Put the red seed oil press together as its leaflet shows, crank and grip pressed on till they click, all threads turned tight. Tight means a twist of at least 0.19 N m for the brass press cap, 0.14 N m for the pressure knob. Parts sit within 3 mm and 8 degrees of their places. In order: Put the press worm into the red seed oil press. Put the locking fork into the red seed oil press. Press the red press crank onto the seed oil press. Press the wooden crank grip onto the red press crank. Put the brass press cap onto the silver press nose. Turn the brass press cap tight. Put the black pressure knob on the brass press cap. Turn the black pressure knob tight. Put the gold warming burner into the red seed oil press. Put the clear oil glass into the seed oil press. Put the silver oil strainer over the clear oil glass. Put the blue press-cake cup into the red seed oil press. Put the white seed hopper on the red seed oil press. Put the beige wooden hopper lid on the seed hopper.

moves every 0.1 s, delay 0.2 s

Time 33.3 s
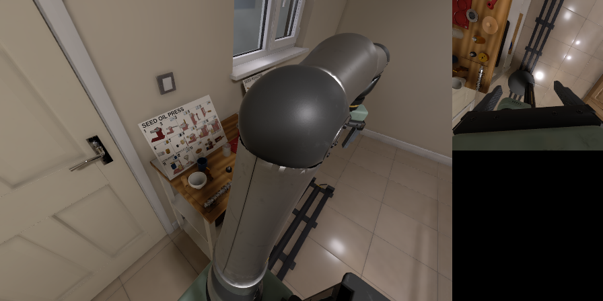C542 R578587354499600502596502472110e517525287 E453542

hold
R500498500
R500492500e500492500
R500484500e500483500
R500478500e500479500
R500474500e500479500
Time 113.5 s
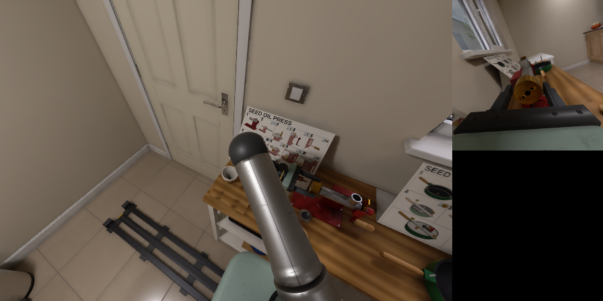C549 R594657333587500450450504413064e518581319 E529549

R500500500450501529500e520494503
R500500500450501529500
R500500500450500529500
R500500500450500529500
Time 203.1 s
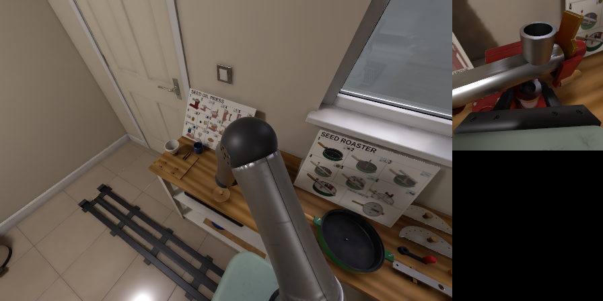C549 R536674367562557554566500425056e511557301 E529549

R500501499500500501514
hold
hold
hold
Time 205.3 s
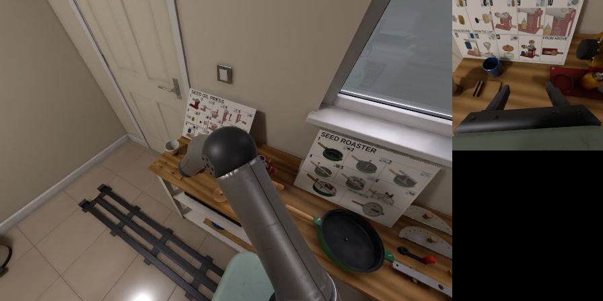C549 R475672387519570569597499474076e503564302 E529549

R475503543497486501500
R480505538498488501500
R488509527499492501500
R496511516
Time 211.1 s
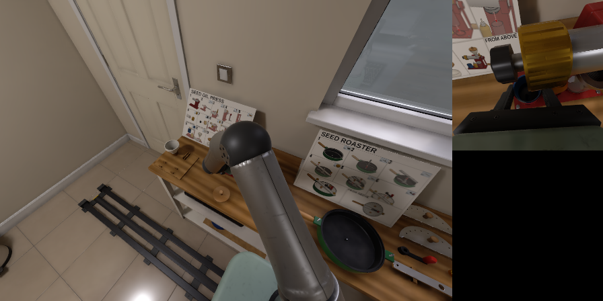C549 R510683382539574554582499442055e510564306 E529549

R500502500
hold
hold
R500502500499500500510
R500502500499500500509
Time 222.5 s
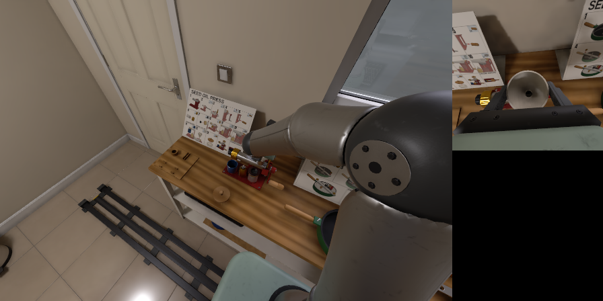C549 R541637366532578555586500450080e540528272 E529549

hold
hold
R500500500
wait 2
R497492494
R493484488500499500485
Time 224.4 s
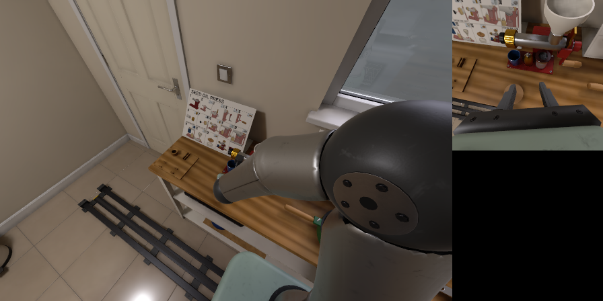C549 R508655337514580559597499477043e530529270 E529549

R469537486499490501500
R472537492499489500500
R487529508498490500500
R502519522499491501500
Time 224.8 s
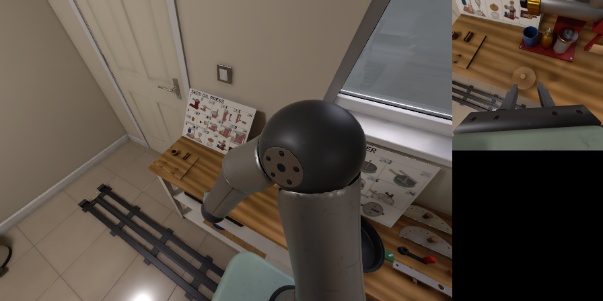C549 R494671331505581558600499492040e520539284 E529549

R507514522
R504513513499498500500
R500507505
hold
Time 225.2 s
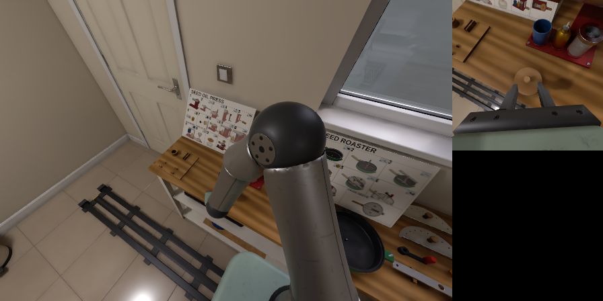C549 R495679339500582557600500501040e521545293 E529549

R500500500
Re498500498
hold
hold
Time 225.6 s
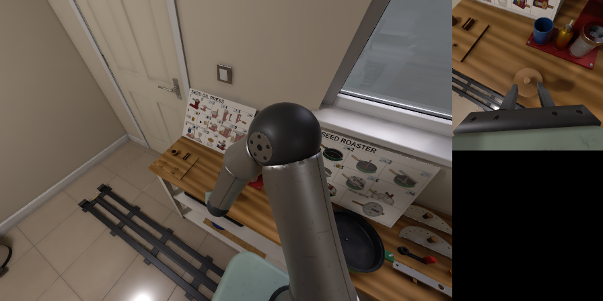C549 R495679339500582557600500501040e521545293 E529549

hold
hold
R501507505
R501514510
R501517512
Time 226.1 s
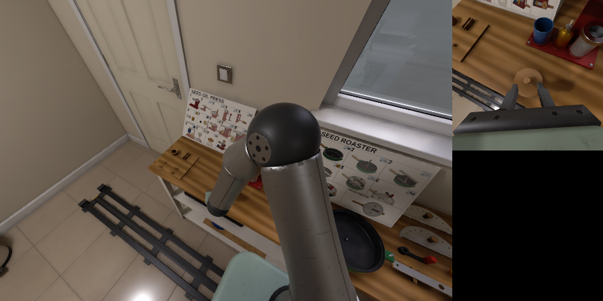C549 R495680340500582557600500501040e521546295 E529549

R500515510501500501500
R500512508
R500509506
R500504503
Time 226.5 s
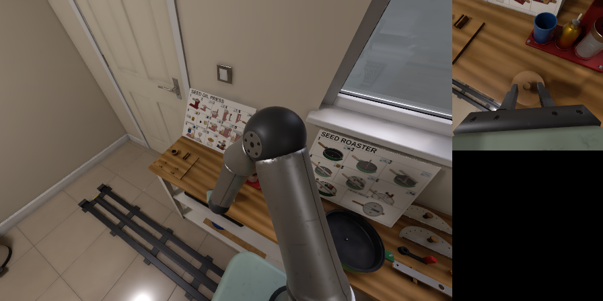C549 R495687344499582558600500501040e521552301 E529549

R500501501
hold
R500500500500500500460
hold
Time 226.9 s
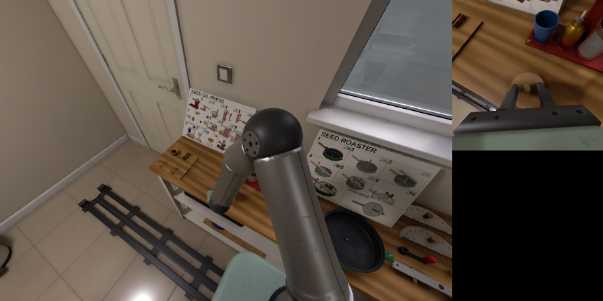C549 R495688345499582558600500501040e520553302 E529549

hold
hold
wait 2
R500488500
R501474500
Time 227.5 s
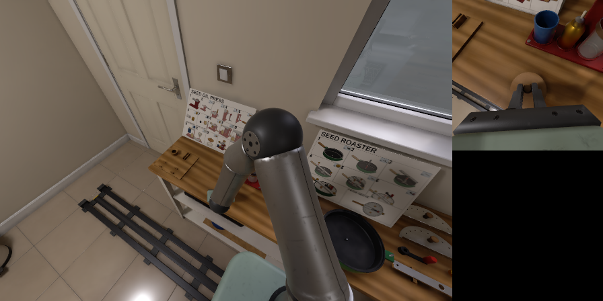C549 R495688345499582558600500501018e521553302 E529549

R505461501500503500500
R508454503500506500500
R510450504500508500500
R511448505500509499500
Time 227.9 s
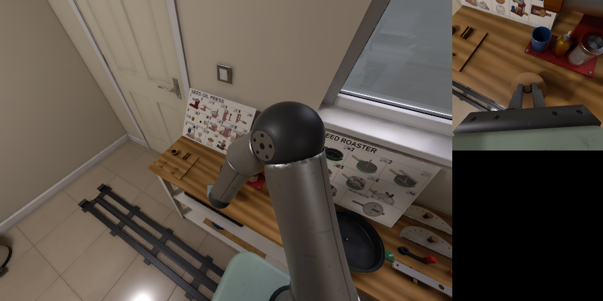C549 R497672346502582558600501496018e524541289 E529549

R511448506500509499500
R512448505500508500500
R512448504500508500500
R512448505500509500500
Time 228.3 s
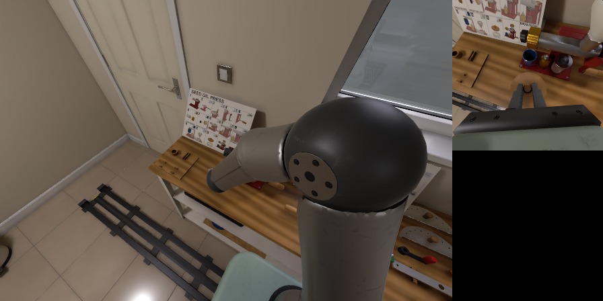C549 R502649348509581557599500484018e530529271 E529549

R514449506499509500500
R518452507499509500500
R527459511500510500500
R535468516500510499500
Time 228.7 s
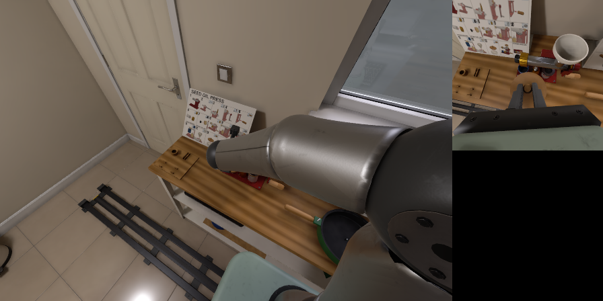C549 R509626351517582555596501470018e538524257 E529549

R544483520500510499500
R548495521501509500500
R547500521501508500500
R540501518500507500500
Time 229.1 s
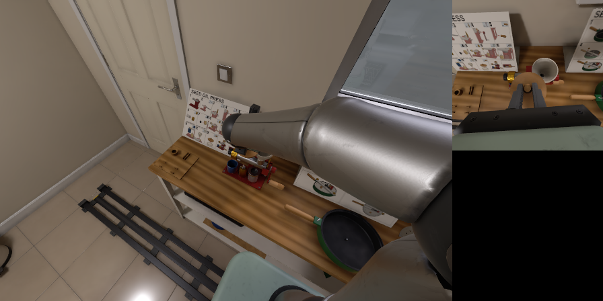C549 R527618359525582552590500457018e541523256 E529549

R526507512500505500500
R514511506
R505508502
hold
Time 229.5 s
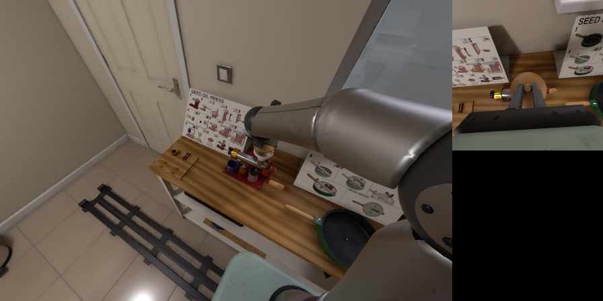C549 R539620364528582550587500450018e543524261 E529549

R500500500500501500500
hold
hold
R500506500500499500500
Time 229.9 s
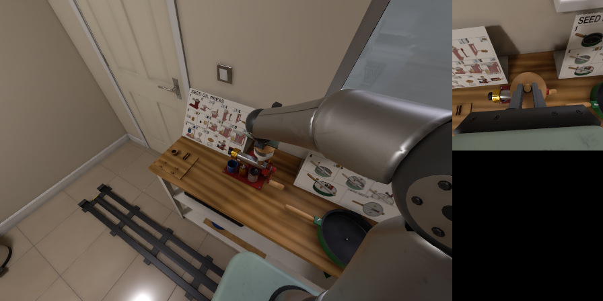C549 R540621365529582550586500450018e543525261 E529549

R500511500
R500512500
R500511500
R500509500
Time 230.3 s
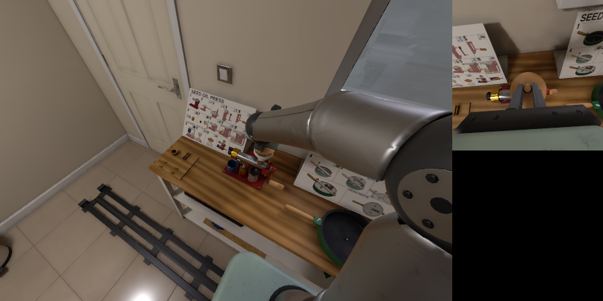C549 R540625365528582550587500450018e542525263 E529549

R500507500
hold
hold
hold
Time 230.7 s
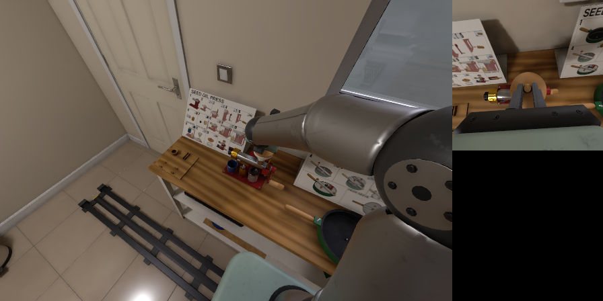C549 R540627365529581551587501450018e542526265 E529549

R499502500499500500519
hold
hold
hold
hold
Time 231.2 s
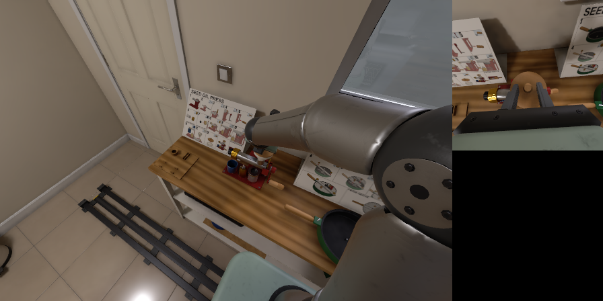C549 R540628365529582550587500450037e542526265 E529549

hold
R498492496
R495484491500500500503
R492480486
R490478483500500500510
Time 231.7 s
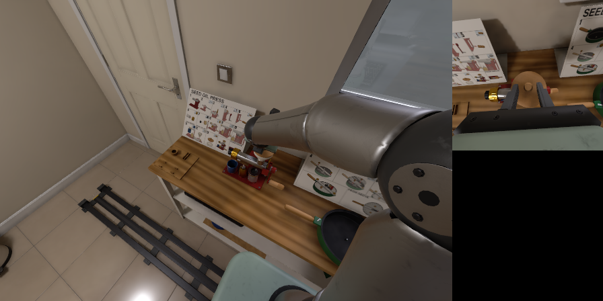C549 R539624363528582550587500450040e542525262 E529549

R487476477
R484475472500500500507
R484478473
R487482477499500500503
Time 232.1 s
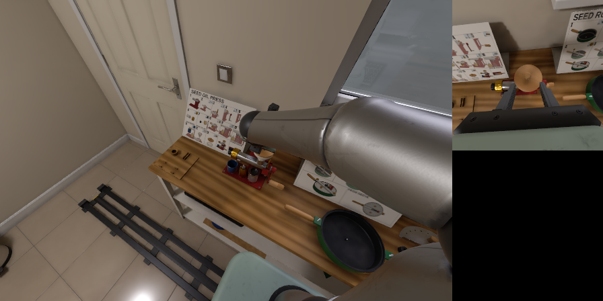C549 R533614353528581551587501450057e543522249 E529549

R490486483
R493490489
R497496495500500500500
hold
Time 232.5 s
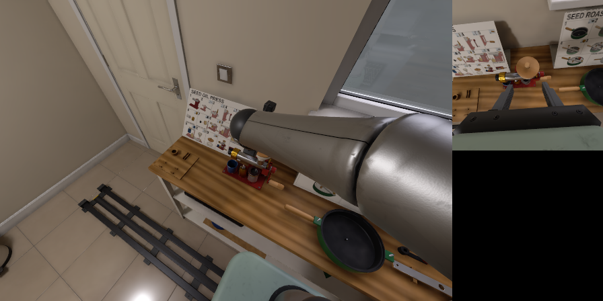C549 R528607345528582550587500450060e544521240 E529549

R500500500
hold
hold
hold
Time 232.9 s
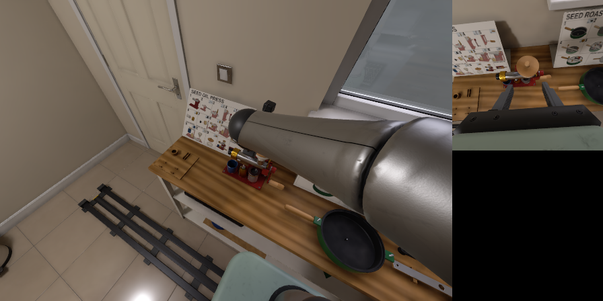C549 R528607345528582550587500450060e544521240 E529549

hold
hold
hold
hold
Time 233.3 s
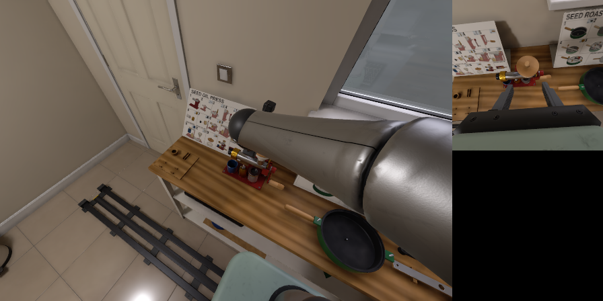C549 R528607345528582550587500450060e544521240 E529549

done
